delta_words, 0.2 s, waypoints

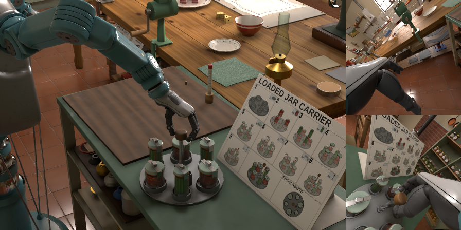R 14 871 1328, 0 100 0, 89 0 -45, 39, tips 15 20 124, 24 74 125, 6 74 126. L -548 898 2104, 0 100 0, -55 0 -83, 96, tips 15 12 123, 21 -106 124, 4 -106 125. Base. Camera 1036, -1 52 85, 100 1 0

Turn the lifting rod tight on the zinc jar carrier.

R ccw 26 close 7t500504501i500496501m500495500 L right 0
